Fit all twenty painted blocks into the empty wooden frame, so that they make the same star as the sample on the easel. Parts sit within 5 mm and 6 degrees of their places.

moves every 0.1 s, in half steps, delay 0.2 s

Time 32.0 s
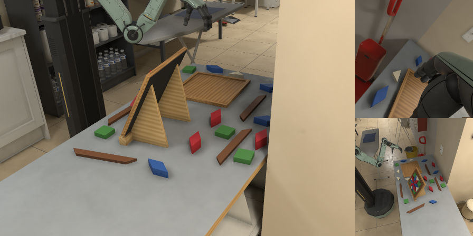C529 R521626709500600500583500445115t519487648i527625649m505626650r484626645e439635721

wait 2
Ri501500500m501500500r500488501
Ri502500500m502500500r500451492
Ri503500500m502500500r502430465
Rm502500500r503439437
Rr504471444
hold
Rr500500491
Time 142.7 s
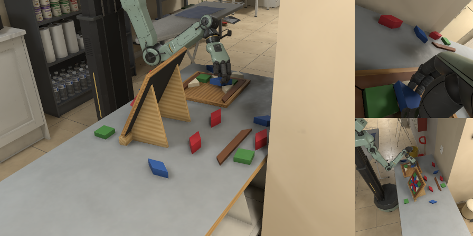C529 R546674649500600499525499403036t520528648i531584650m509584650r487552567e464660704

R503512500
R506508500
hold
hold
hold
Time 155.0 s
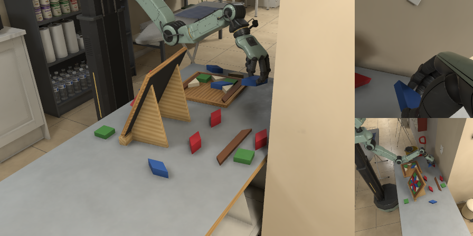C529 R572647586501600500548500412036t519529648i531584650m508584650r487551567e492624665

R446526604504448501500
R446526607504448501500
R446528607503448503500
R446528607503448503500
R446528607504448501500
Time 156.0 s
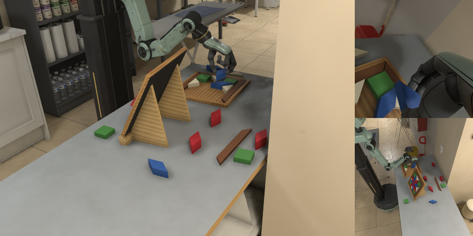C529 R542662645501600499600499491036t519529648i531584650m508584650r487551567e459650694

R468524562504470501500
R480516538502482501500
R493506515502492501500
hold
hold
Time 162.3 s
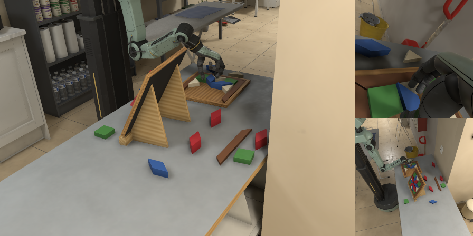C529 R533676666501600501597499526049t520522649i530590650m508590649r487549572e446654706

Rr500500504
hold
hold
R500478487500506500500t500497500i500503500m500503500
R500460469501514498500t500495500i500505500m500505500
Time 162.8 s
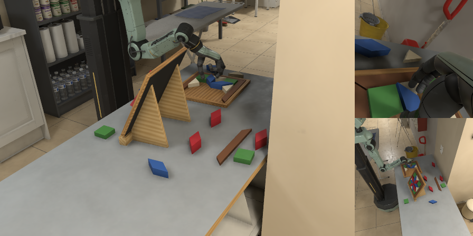C529 R533676666501600501597499526049t520522649i530590650m508590649r487548579e446654706

R503462434501530496500
R506474403501544496500
R507482383500552494500
R508486376498556496500
R507490375497556495500
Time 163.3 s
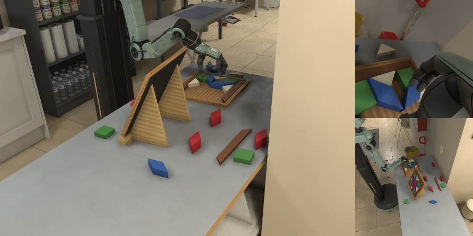C529 R534668649504600502600496499059t519517649i530595650m508595650r487548579e450653701

R507492375495558496500
R507494375495558496500
R508496376494558495500
R508498376491558495500
R510498374491558495500
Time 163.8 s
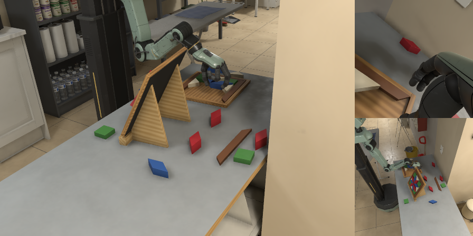C529 R535666615508600498585492447059t519517649i530595650m508595650r487548579e456650690

R510498374493558496500
R510500377491556498500
R511502378491556498500
R510504383491554498500
R510504396490548499500
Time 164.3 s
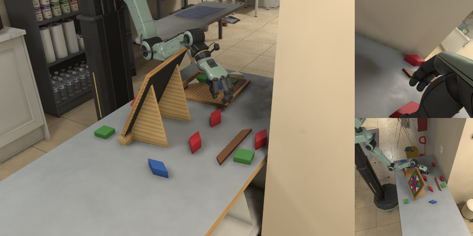C529 R537666580507599489545487412059t519517649i530595650m508595650r487548579e466644677

R508504410492542501500
R508506420492538501500
R507510430492532501500
R506512447494524500500
R504508474497514500500
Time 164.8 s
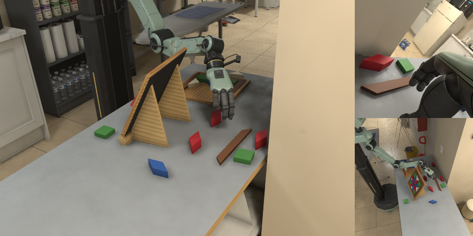C529 R539668553501598482505482402059t519517649i530595650m508595650r487548579e479630661

hold
hold
R502500501
hold
Rt501500500i500502500
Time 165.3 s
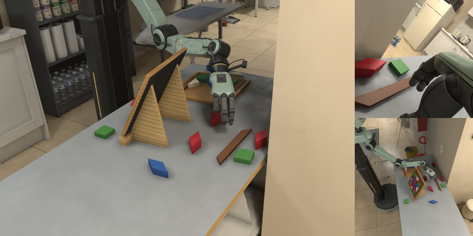C529 R539669548499598481496481402059t519517649i530595650m508595650r487548579e483624656

Rt526513500i501518499m500509502r500500504
Rt555539489i503543491m500528504r499502526
Rt563566469i504563475m499564490r495541560
Rt537581450i502552473m498569479r492603548
Rt495575448m498549477r492622507
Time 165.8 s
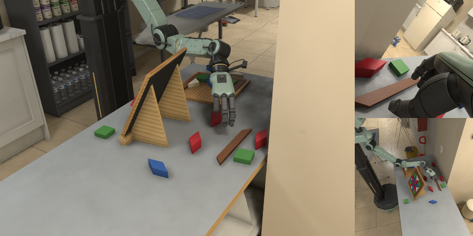C529 R539669547499598481496481402062t560538646i532625646m508614653r486547596e483624656

Rt481547466i500511490m498521485
Rt486517489i501507493m499511490r500524486
Rt495499505i501499501m500489508r500497502
Rt495488515i502484514m500427522r502457523
Rt485481520i503475520m501377490r506400506
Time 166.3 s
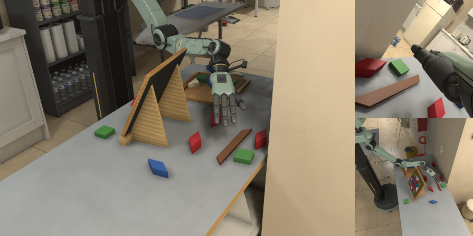C529 R539669547499598481496481402032t573622589i534669619m506679627r478668622e483624656

Rt473476517i502470520m501391439r508385456
Rt475484509r507421432
Rt484492503i500487507r503476445
Rt495495501
Rt500496502i500497501m500501494r500501493
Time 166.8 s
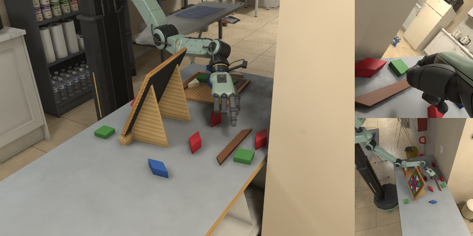C529 R539669547499598481496481402000t544597612i537636643m507547586r487543585e483624656

R500510500r500501495
R500538500t500498500
R500564500t500499499
R500578500t499500499
R502572501
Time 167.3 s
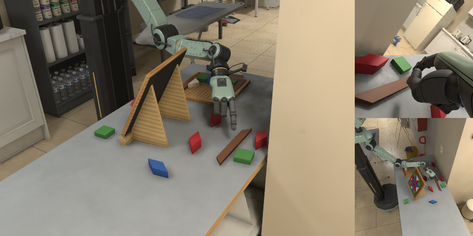C529 R539675547499598481496481402000t542593614i537632645m507548578r487545571e483624656

R500550500
R500526500
R499512502
Ri500499501
R500510500
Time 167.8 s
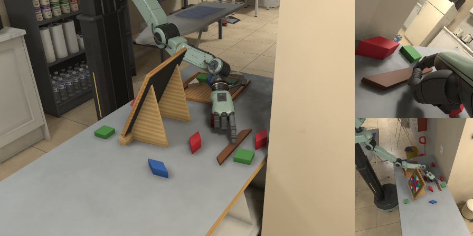C529 R539688547499598480496480402000t541593613i537633644m507548578r487545571e484623655

R498508499i500497502
R497508500
R500512503i500496501
R505514510i500497501
R512512520
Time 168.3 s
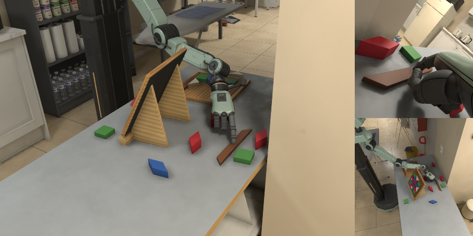C529 R540688547500598479496479402000t541593613i537634645m507548578r487545571e484623656

R519510530i501493503
R523510538
R526510540
R530510533i501490504
R534508528
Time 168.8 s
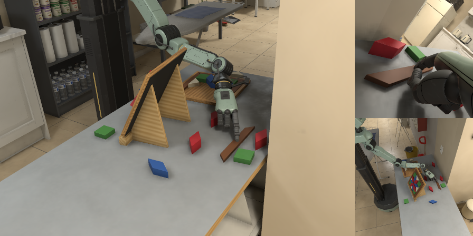C529 R544689554500598478496478402000t541593613i537637643m507548578r487545571e485625659

R531508537i501489504
R528510545i501489504
R527510549
R525510550i500488504
R525510548i500488504
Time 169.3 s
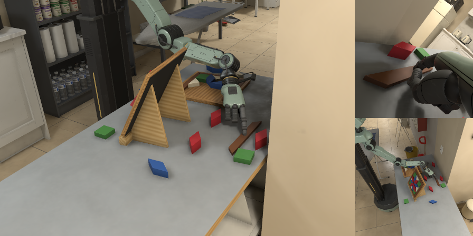C529 R552688563500598478496478402000t541593613i538635644m507548578r487545571e488627664

R525510548i500487504
R525512548i500488504
R527512549i499487504
R525512550
R525512550
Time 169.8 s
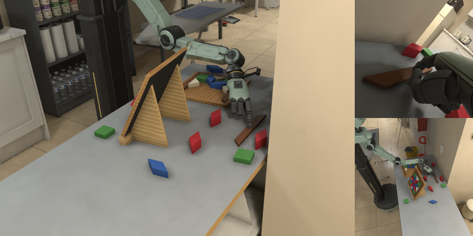C529 R559688575500598478496478403000t541593613i538633645m507548578r487545571e490630671

R525512550
R522512548
R515512547
R505512544
R494512535
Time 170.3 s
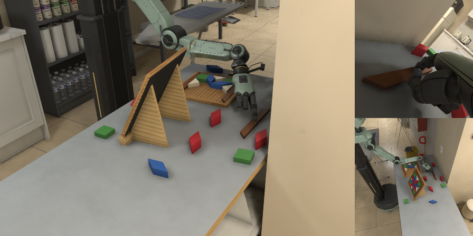C529 R566688587500598478496478403000t541593613i537632645m507548578r487545571e492631677

R488512527
R489512522
R490510518
R492500509
R495484503i497488504
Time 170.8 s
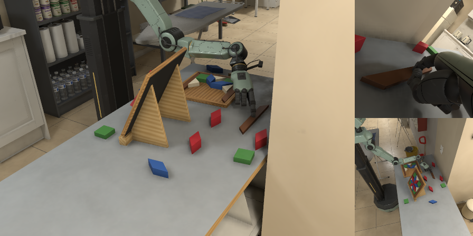C529 R565688595500598478496478403000t541593613i539632645m507548578r487545571e489635682

R497462500i497491503
R498444499i498494501
R500436500i501508498
R499444502i501511497
R500470500i501511497
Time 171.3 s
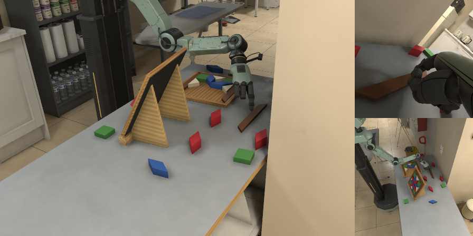C529 R564679595500598480496480402000t541593613i535619649m507548578r487545571e488636682

hold
hold
R500500500
Rt500499501
Rt499489514i499499501m500499508
Rt494457533i497497502m500503533r500501502
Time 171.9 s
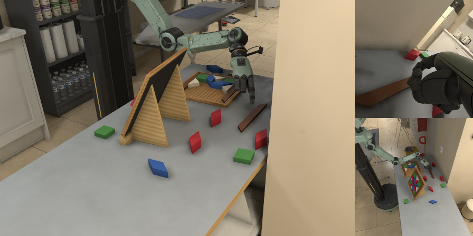C529 R564673595499598481496481402000t541593613i537631646m507548578r487545571e489635682

R502500501t488424536i495495503m500532562r500502505
Rt484411522i495495503m501569562r500501505
Rt484437505m501566538r500502505
Rt489463495m501543510r500502505
Rm501521500
